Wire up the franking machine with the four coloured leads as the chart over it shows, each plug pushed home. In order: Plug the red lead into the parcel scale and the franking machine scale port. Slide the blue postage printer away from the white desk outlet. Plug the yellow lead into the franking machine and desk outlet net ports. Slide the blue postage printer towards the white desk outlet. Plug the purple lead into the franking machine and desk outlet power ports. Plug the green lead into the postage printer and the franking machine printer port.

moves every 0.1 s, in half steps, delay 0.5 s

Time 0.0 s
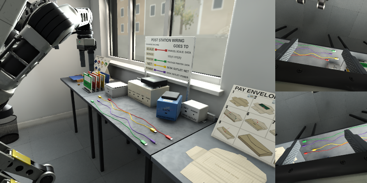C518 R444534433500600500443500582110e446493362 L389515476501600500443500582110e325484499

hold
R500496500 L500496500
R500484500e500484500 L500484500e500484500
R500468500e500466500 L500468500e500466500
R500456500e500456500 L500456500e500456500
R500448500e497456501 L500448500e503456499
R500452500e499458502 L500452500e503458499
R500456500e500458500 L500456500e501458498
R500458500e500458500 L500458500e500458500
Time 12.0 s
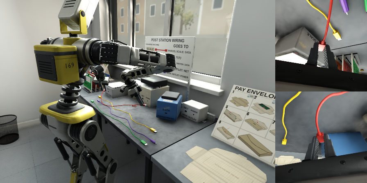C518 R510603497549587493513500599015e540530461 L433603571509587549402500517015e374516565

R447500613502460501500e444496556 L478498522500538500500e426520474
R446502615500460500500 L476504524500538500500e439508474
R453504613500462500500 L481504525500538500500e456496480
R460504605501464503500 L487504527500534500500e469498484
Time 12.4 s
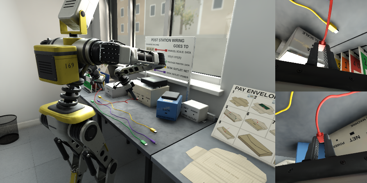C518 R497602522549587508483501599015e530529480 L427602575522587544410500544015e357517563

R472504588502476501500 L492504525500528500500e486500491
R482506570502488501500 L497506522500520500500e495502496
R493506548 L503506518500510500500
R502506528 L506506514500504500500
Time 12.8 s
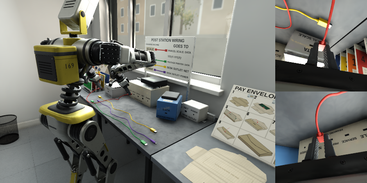C518 R486602546544587521455501589014e517529493 L422602580533587536426500568015e342519558

R505504512 L506502508
hold
hold
hold
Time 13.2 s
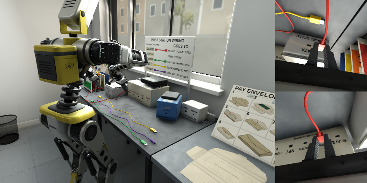C518 R480603564540587528442500582014e506530500 L421603585540587530440500580015e338518556

hold
hold
R498508506 L506506496
R494514513500498500500 L512514489499500502500
R491522522 L520522483499500504500
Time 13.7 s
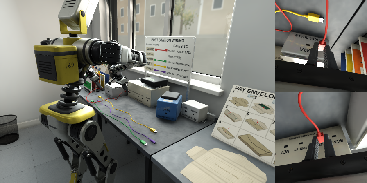C518 R480603567540587528442500582014e504530501 L422603587540587529441500580015e339519556

R492526531499498502500 L527526481497500503500
R495528536 L534526486
R499522535 L535522490499500502500
R504514527 L528514497
R511506518 L520506504
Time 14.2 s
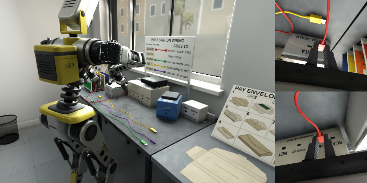C518 R480605569540587529442500581014e502531501 L424605585539587529441500580015e341519557

R513502513 L514502509
R511500510 L514500509
R511500510 L512500508
R512500508 L514500509
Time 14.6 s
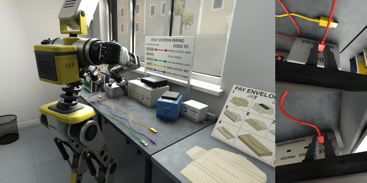C518 R479611576539588528441500581014e495536503 L431610582538588528441500580015e348523560

R515500511 L515500511
R519502512500500500500 L517500514
R521502513 L518502514
R520502515 L520502517
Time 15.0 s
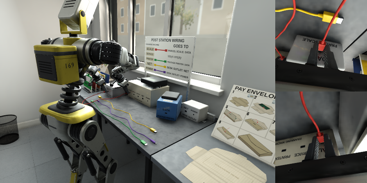C518 R482611579539588529441500581014e493536504 L434611584538588528441500580015e352524562

R521502513 L517502512
L513500511
hold
hold
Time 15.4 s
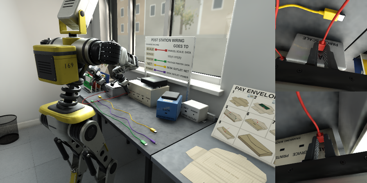C518 R482611579537588528441500581014e492537504 L435611585537589527440500580015e354523562

R507502504 L506502506
R503502499 L499500502
R499502497 L498500499
R499502496 L496500499
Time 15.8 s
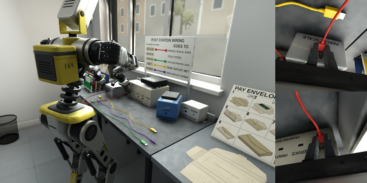C518 R483611580537588528441500581014e492537504 L436611585536589527440500580015e356523563

hold
hold
R500500500500500500500
hold
hold
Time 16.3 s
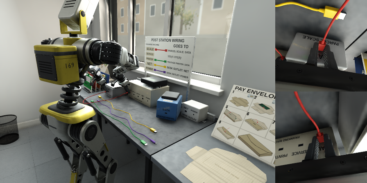C518 R483611580538588529441499581014e492537504 L436611585538588528441500581015e354524562

hold
R498500499500500500518 L497500497500500500518
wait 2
L498500499
hold
R496492494 L496494499499498502500
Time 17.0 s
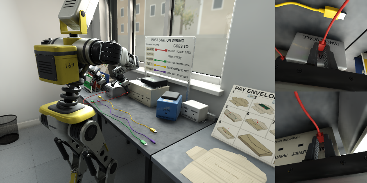C518 R483611580538588529441499580014e492537504 L436611585538588528441500581015e354524562

R491482489498500499500 L493488496
R480462483 L491484495500490500500
R472444476 L492486498501478498500
R470430457 L492486498500468500500
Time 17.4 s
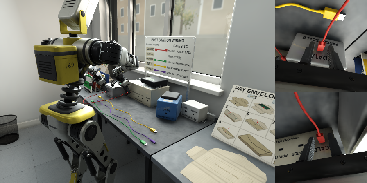C518 R483611580538588529441499580032e492537504 L435611585538588528441500581033e354524562

R473424434 L490486497500462500500
R501432418497496501500 L489484494502460501500
R534448408494492504515 L487484494502458501500
R563462409494488504500 L488484492502458501500
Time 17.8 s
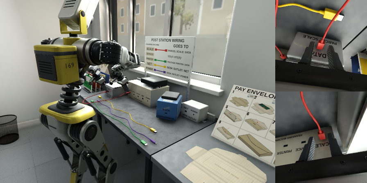C518 R480605577539588529441500580032e494534504 L434608584536588530436500577033e352523562

R576470413492484504513 L488486492502458501500
R583472418492482506500 L489486490502460501500
R588472421492482506513 L487490487500460500500
R591474426492482504500 L488494484501458498500
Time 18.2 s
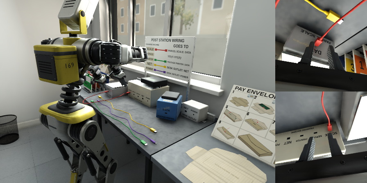C518 R477590562537588529439500579035e506523501 L431605583526588539417500556033e352524561

R591474426492484504513 L491498482502458501500
R592474429492484506500 L493504483502458501500
R594476430492482506513 L493508483502458501500
R594478430492482504500 L495514484500458500500e537516503
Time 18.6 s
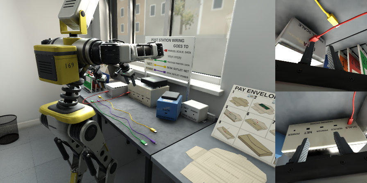C518 R494583544530591530430500571073e527516485 L429602581513588546404499528033e355526562

R594478431492484504510 L496514486500458500500e537512503
R595480432492484504500 L496516486502460501500
R597484433492482504500 L498516487502460501500
R596490438494482504500 L498516487500460500500
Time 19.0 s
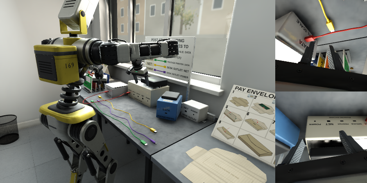C518 R513577528523593528421501561099e542512460 L427602577498587549400499497033e361528563

R592496443494484504500 L499516489500462500500
R578506454495490503500 L499514491502468501500
R564516466496494501500 L500512494502474501500
R540520481 L500510494500484500500
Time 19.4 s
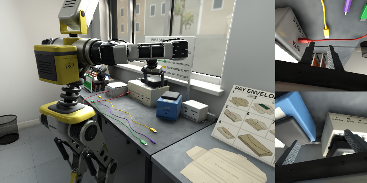C518 R534573513516595526414501550110e546512433 L426605574483587547406500466033e368532564

R521520494 L502510494500492500500
R506514500 L501508496
hold
hold
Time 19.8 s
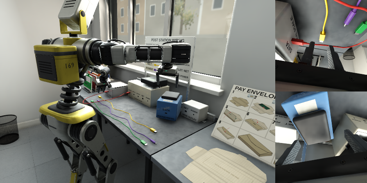C518 R552573502511596524409499542110e544514417 L426608572471586541418500443033e374536563

hold
R501514504
R504530508
R505542510
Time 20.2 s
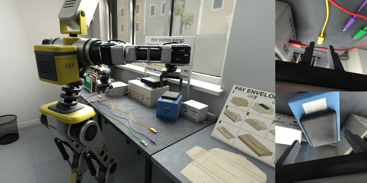C518 R556576501510597524409500541110e543515416 L426610571468586539422500438033e376538562

R505548512
R505546512
R503536509e505502518
R502524507e503500509
R501514504e503500505
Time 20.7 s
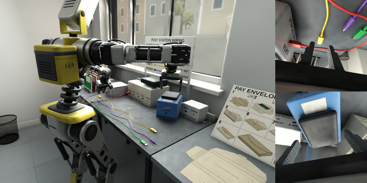C518 R556579501511597524409500541110e544516417 L426610571468586539422500438033e376538562

R501508503e501500503
hold
hold
R500500500500500500460
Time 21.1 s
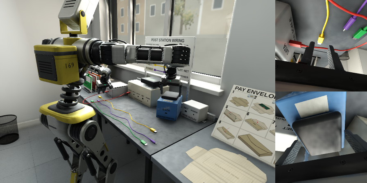C518 R557589504511597523409500541110e545517422 L426610571468586539422500438033e376538562

R501500498500500500460
R500500500500500500460
R498500499500500500490
R498500499500500500490
